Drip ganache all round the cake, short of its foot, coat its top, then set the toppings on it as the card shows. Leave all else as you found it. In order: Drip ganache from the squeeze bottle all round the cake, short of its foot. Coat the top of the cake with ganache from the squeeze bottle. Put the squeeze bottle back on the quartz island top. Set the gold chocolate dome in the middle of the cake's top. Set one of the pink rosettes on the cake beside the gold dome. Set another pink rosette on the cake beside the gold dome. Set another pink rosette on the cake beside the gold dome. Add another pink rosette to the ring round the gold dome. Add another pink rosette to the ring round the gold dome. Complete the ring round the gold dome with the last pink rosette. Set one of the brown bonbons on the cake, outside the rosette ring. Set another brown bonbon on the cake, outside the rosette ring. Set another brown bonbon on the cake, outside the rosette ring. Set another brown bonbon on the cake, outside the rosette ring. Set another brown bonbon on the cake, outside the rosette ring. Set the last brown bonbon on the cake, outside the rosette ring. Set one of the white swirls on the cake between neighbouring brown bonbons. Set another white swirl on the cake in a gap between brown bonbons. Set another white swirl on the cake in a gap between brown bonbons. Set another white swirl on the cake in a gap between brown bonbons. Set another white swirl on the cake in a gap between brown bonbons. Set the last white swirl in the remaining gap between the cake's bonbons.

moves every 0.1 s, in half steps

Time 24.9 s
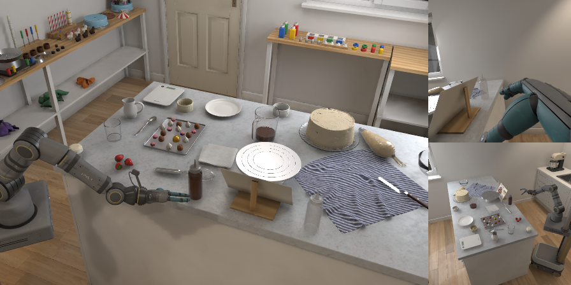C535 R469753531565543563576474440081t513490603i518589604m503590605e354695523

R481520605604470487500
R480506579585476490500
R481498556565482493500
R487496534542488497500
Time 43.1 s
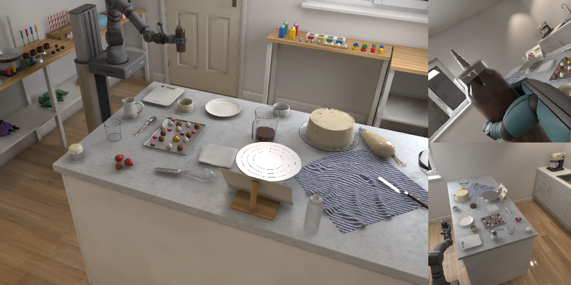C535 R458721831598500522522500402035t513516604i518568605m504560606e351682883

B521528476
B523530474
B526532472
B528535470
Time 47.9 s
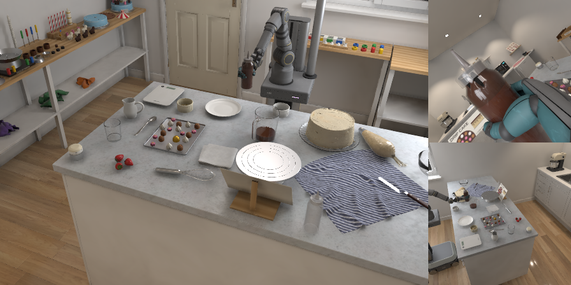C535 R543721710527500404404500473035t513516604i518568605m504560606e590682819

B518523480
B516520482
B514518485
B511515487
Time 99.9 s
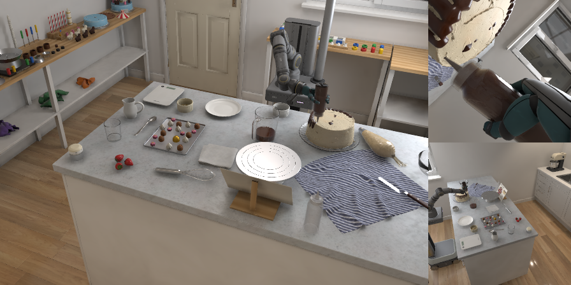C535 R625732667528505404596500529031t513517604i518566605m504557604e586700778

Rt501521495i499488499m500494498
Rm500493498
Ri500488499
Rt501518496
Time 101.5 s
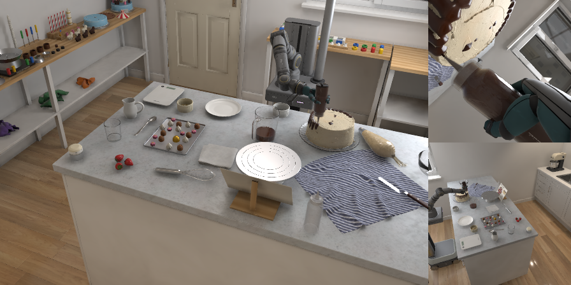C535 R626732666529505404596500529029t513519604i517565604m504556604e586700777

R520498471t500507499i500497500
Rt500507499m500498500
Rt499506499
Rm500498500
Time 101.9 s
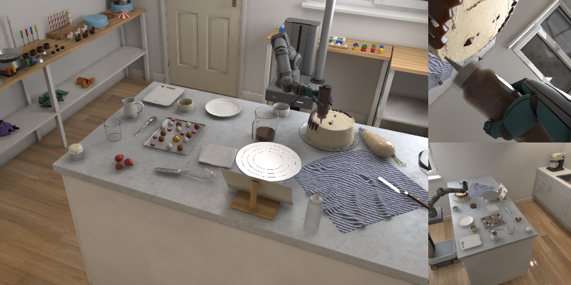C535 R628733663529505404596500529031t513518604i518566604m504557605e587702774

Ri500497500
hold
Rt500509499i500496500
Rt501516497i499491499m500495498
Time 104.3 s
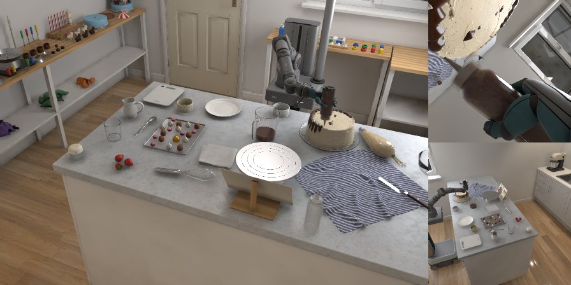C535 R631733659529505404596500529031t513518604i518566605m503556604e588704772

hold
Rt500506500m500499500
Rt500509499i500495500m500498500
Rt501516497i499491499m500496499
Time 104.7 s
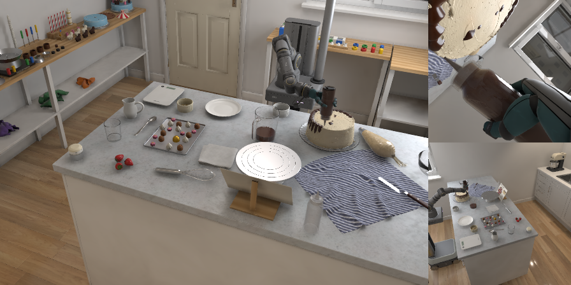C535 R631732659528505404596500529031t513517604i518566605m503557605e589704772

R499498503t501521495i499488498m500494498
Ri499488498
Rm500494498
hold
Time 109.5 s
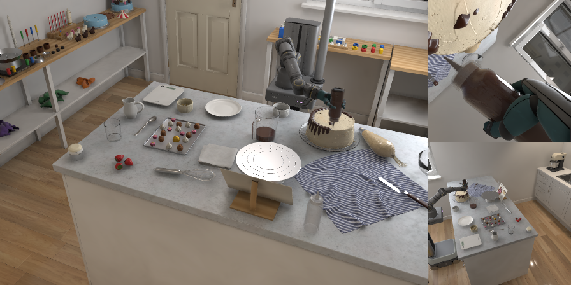C535 R640732656528505404596500528031t513518604i518566604m503557605e592706768

hold
Rt500508499i499496500m500498499
Rt500515497i500491499m500495498
Rt501520496i500488499m500494498
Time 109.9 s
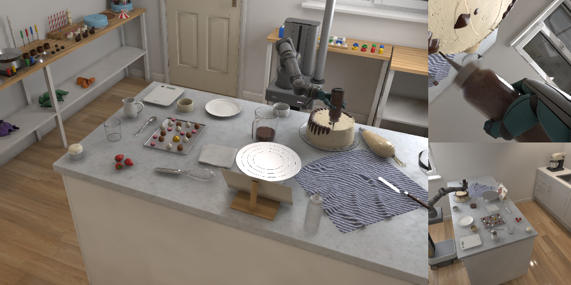C535 R640733656528505404596500529029t513519604i517565604m503556604e592707768

Rt501520495
hold
Ri499489499
hold
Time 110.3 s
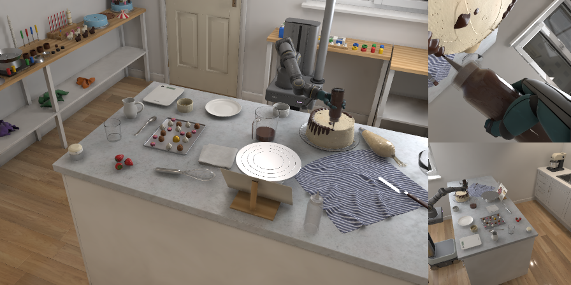C535 R640733656528505404596500529027t513520603i517564604m503556604e592707768

hold
hold
Rt500517496m501494498
hold
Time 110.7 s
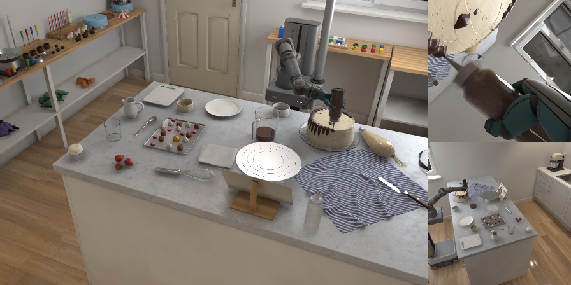C535 R640733656528505404596500529027t513520603i517564604m504556604e592707768

hold
hold
hold
Rt500513497i500492499m500496499
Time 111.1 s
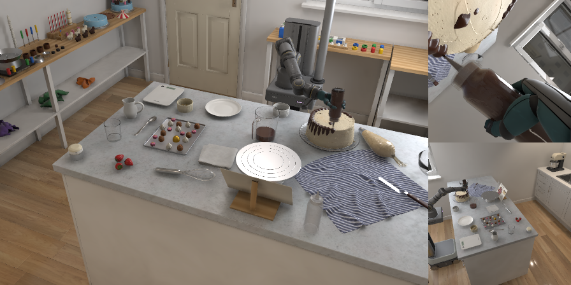C535 R640733656528505404596500529027t513520603i517564604m504556604e592707768

R503498501t499510498i500494499m500497499
R518498501t499508499i500495500m500498499
R535498500t499507499i500497500
R533496501t500507500m500498500
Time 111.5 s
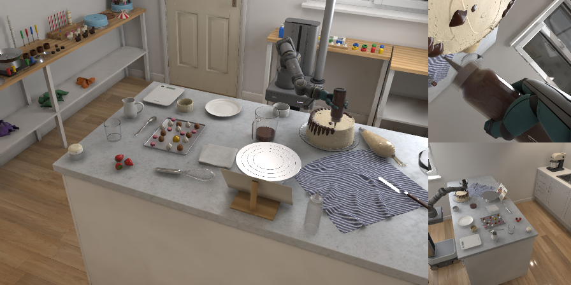C535 R644733655529505404596500529030t512518604i518565604m504556604e593707767

R522496499t500507499i500497500m500499500
Rt500506500
Ri499497500
hold
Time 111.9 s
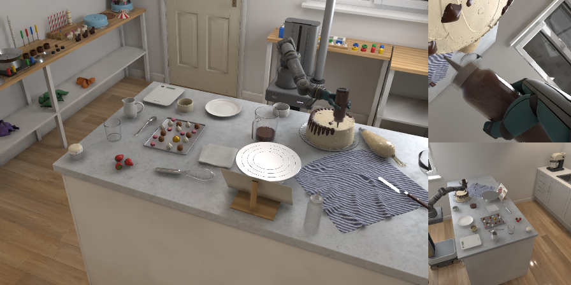C535 R646732655528505404596500529032t513517604i518566604m504557605e594707767

Ri499497500
Rt500510498i500496500
Rt501517496i500491499m500495498
Rt501521495i500488499m500494498
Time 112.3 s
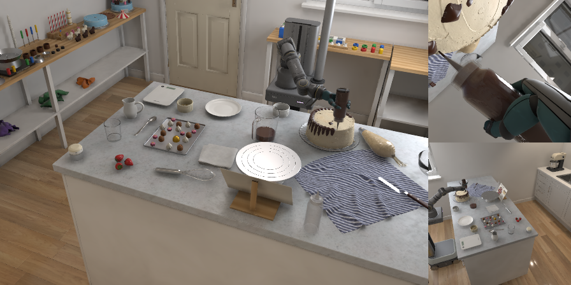C535 R646732655529505404596500529029t513519604i518565604m504556604e594707767

Rt501519495
Ri499488499m500494498
hold
hold
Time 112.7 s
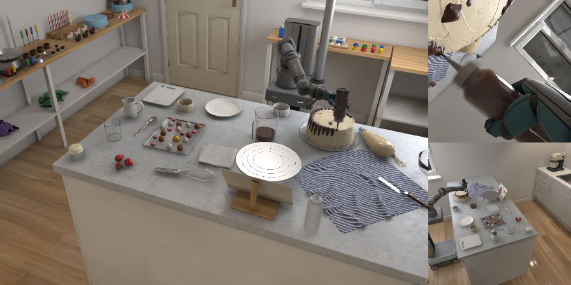C535 R646732655528505404596500529027t513520603i518564604m504556604e594707767

hold
hold
hold
hold
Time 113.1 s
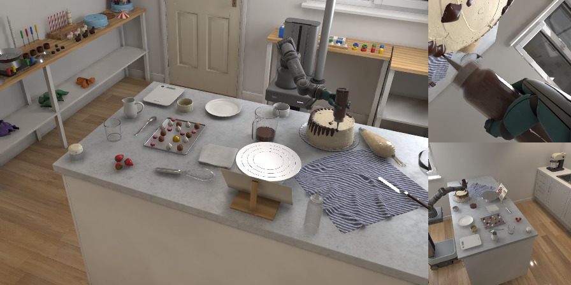C535 R646732655528505404596500529027t513520603i517564604m504555604e594707767

hold
hold
hold
Rt500513497i500492499m500496499
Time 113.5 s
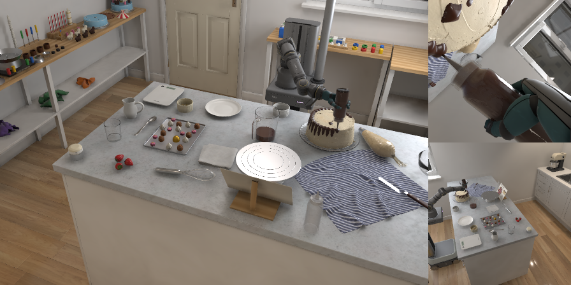C535 R646732655528505404596500529027t513520603i517564604m504555604e594707767

R501498502t500510499i500494500m500497500
R517498503t500509499i500495500m500498500
R533498505t500508499i500497500
R533498505t500508499m500499499
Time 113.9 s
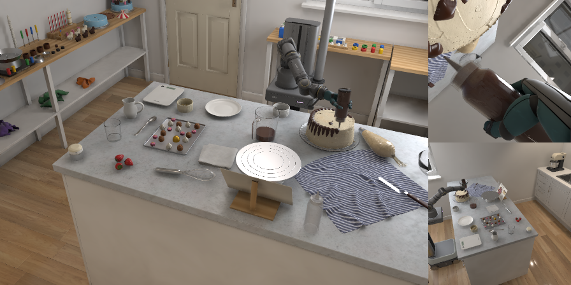C535 R649732655529504404596500529030t513518604i518565605m504556605e595707767

Rt500507499i499497500
hold
Rt500506499i499497500
R499496503t500506500
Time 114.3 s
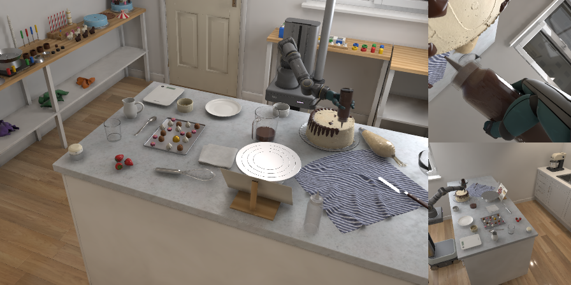C535 R650733656528505404596500529031t513518604i517566605m504556604e596707767

Ri500497500
Rt500509499i500495500
Rt501517496i500491499m500496499
Rt501521494i500488498m500495498
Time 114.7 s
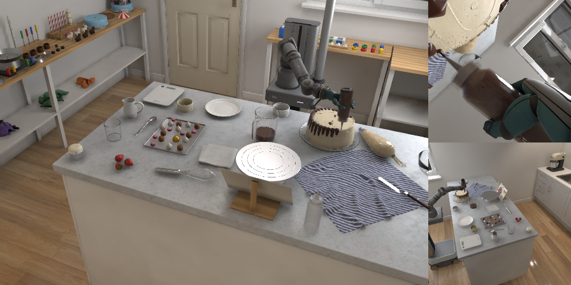C535 R651732656529505404596500529029t513519604i518565604m504556604e596706767

Rt501520495i499487498m500494498
Rt500517496
hold
hold
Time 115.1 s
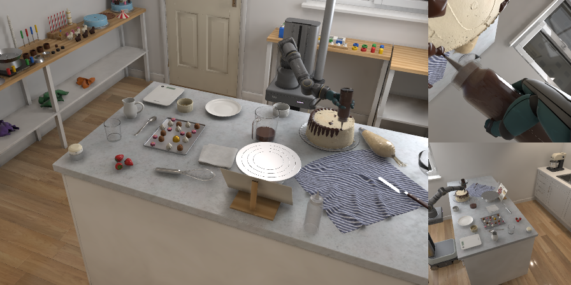C535 R650732656529505404596500529027t513520603i517563604m504556604e596706767

hold
hold
hold
hold
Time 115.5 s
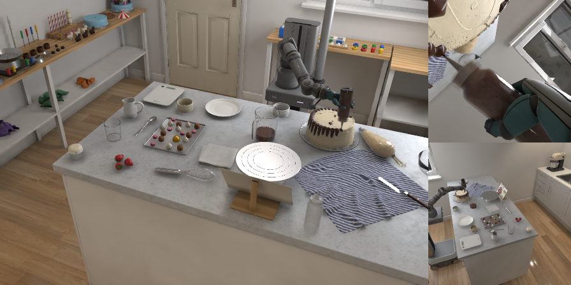C535 R650732656529505404596500529027t513520603i517563604m504556604e596706767

hold
hold
hold
Rt500513498i500493500m500496499
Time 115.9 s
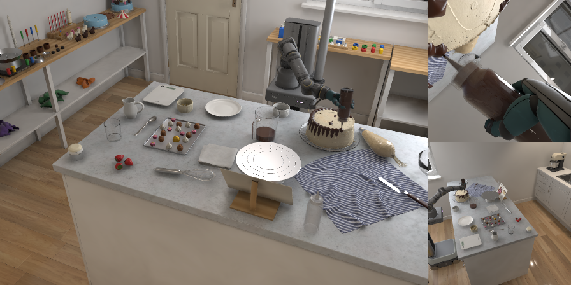C535 R650732656529505404596500529027t513520603i517563604m504556604e596706767

R503498503t500510498i500495500m500497499
R518498507t500508499i500496500m500498500
R533498514t500508499i500496500e499498503
R532496512t500507499i500497500m500499500e499498503
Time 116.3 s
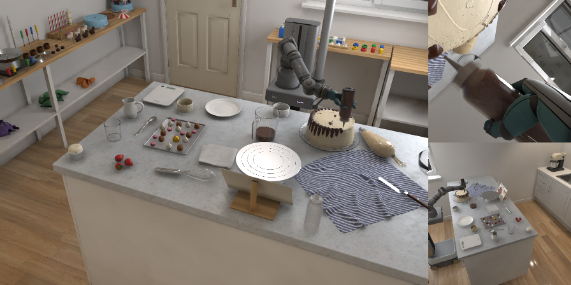C535 R654732657528504404596500529030t513518604i518565604m504556605e596706767

Rt500507499e498498501
Rt500506499i500497500
hold
R499498503t499506500
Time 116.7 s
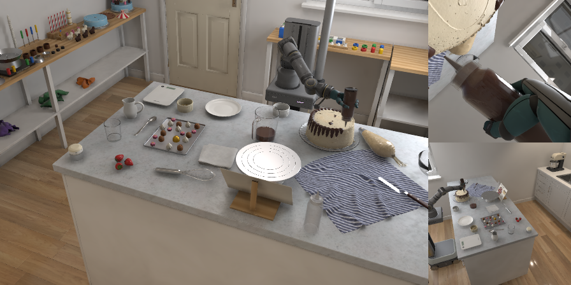C535 R655732657528505404596500529031t513518604i518565604m504557605e596706767

hold
Rt500508499
Rt501517496i499491499m500496498
Rt501521495i499489499m500494498
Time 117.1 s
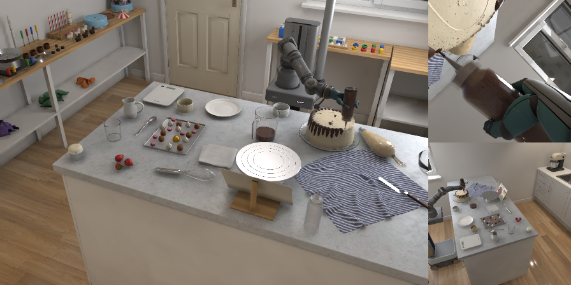C535 R655732657528505404596500529029t513519604i518565604m504556604e596706767

Ri499488499
hold
hold
hold
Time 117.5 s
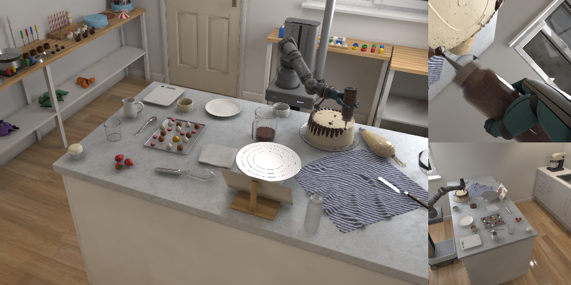C535 R655732657529505404596500529027t513520603i518564604m504555604e596706767

hold
hold
hold
hold
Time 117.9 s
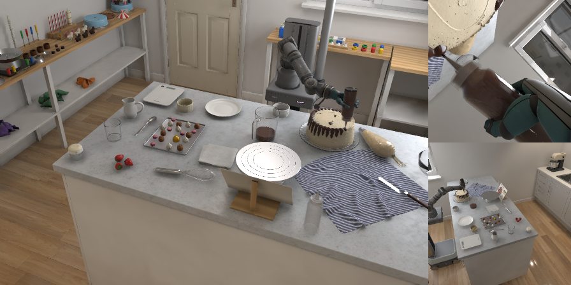C535 R655732657529505404596500529027t513520603i518564604m504555604e596706767

hold
hold
hold
Rt500514497i500492499m500497499
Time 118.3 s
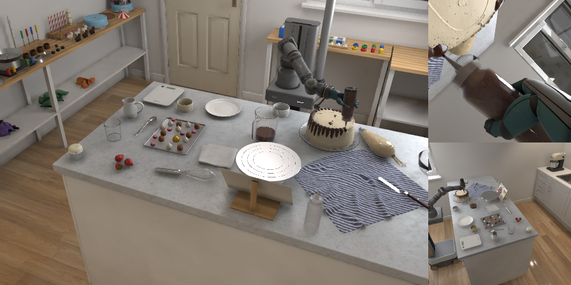C535 R655732657529505404596500529027t513520603i518564604m504555604e596706767

R501498502t500511498i500494499
R514498511t500509499i500495500m500498500
R528498518t499507499i500497500
R526496519m500499500
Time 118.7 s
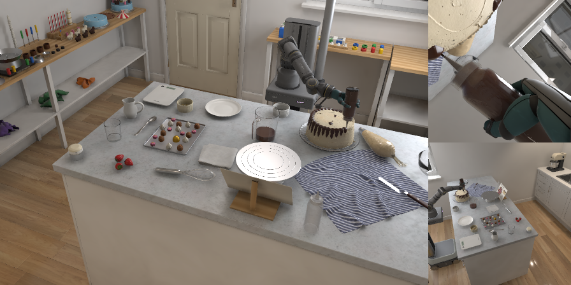C535 R658733659528505404596500528030t513518604i518565604m504556605e596705767

R517496514t500507499i500497500
Rt500506499
hold
Ri499497500
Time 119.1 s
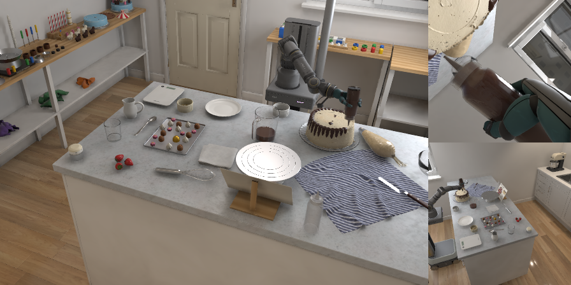C535 R660732660528505404596500528031t513518604i518566604m504557605e596705768

hold
Rt500508499i499496500
Rt500516497i500491499m500496498
Rt501520496i500488499m500494498
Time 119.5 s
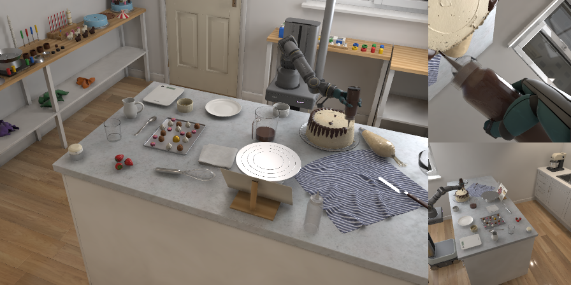C535 R660732660529505404596500529029t513519604i518565604m504556604e596705768

R498496501t501520495
hold
hold
hold
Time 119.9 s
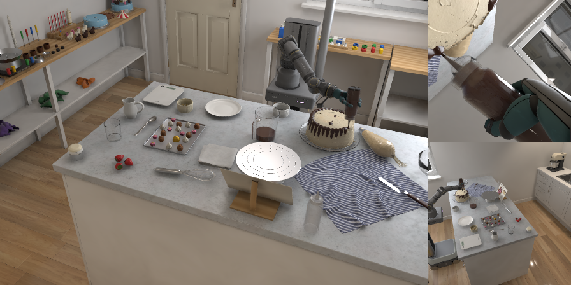C535 R660732660529505404596500529027t513520603i518564604m504556604e596705768

hold
hold
hold
hold
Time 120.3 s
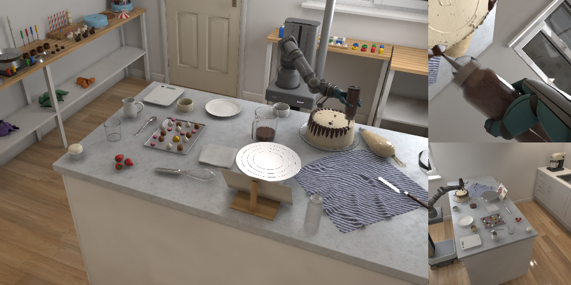C535 R660732660529505404596500529027t513520603i518564604m504556604e596705768

hold
hold
hold
Rt500513498i499491499m500496499
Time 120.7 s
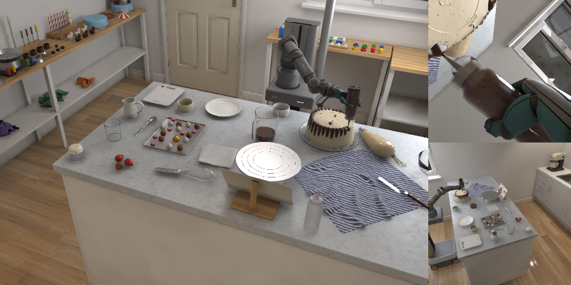C535 R660732660529505404596500529027t513520603i518564604m504556604e596705768

R502498504t500510498i499493499m500497499
R515498513t500508499i499495500m500498499
R528498523t500508499i500496500
R525498522t500507500i500497501m500499500
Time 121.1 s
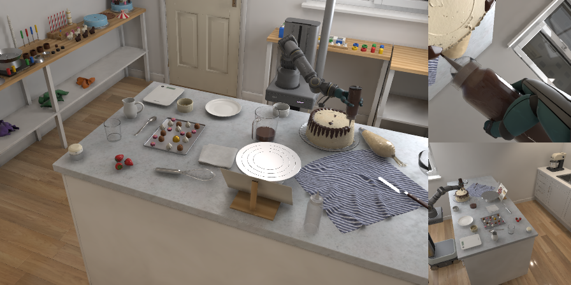C535 R662732662528505404596500529030t513518604i518565604m504556604e597704768

R515498515i500497500
Rt500507499m500499500
Ri500496500
Rt500507499i500497500m499499500
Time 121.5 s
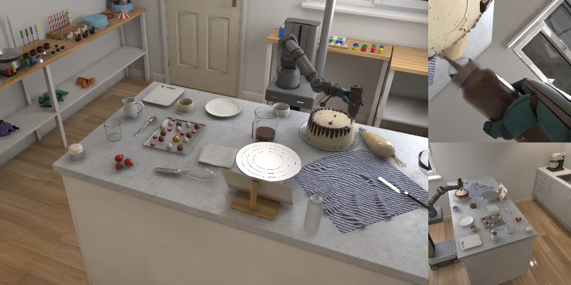C535 R664732663528505404596500528031t513517604i518566605m504556605e597703769

hold
Rt500509499i499495500
Rt501516497i499490499m500496499
Rt501521495i499487498m500494498
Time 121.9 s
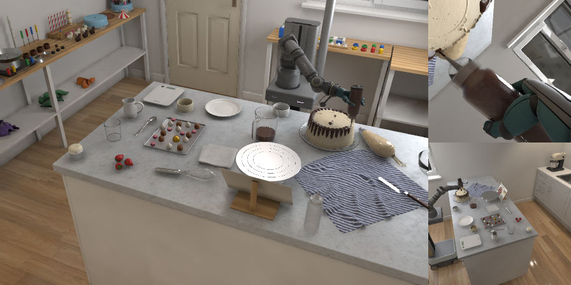C535 R664732663529505404596500529030t513518604i518565605m503556605e597703769

R498496501
Rt501519495
hold
hold
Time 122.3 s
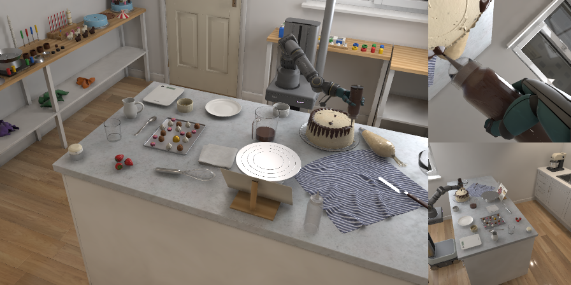C535 R664732663529505404596500529027t513520603i517564604m503556604e597703769

hold
hold
hold
hold
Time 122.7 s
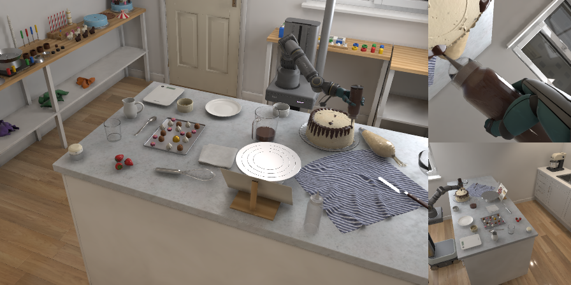C535 R664732663529505404596500529027t513520603i517564604m503555604e597703769

hold
hold
hold
Rt499513498i500492500
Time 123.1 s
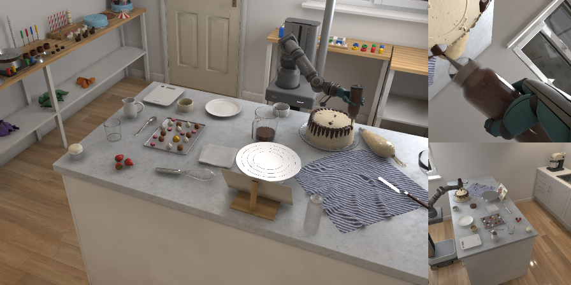C535 R664732663529505404596500529027t513520603i517564604m503555604e597703769

R500498504t499510498i500494500m501497499
R510498517t499508499i500495500m501498499
R520498530t499508499i500496500
R520498530t499507499i500497500m500499499
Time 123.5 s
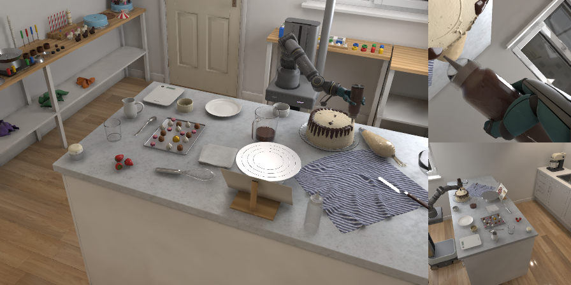C535 R666732665528505404596500528030t513518604i518565604m504556604e597702770

Rt499507499m500499500
Rt499506499
R500498504500500500500i499497500
hold
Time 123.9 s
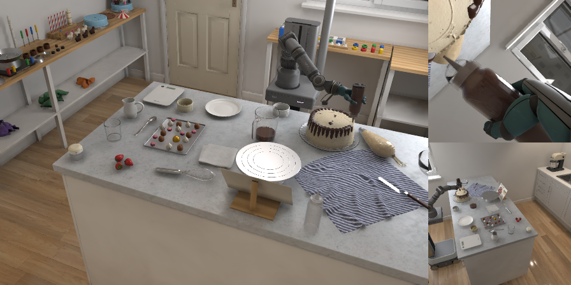C535 R667732667528504404596500528031t512518604i518566605m504557605e597701771

Rt500506500
Rm500499500
Rt500509499i500496500m500498499
R497498499t501517496i500491499m500496498
